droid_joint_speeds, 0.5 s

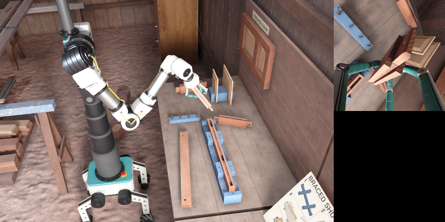R joints 23 2 -17 116 25 -102 10, 601 -36 978, 41 42 -81, 82 23 53, 16, tips 0 -30 199, 3 5 196, -6 4 196. Torso joints 442. Base. Camera 319 -1431 1972, 5 78 -62, 99 -10 -5

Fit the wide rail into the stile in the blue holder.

[0.40, 0.36, 0.23, -0.53, 0.90, -0.15, 0.41, 0.91, 0.000, 0.000, 0.000, 0.000, 0.000, 0.000, 0.000, 0.000, 0.000, -0.001, 0.000, 0.000, 0.000]
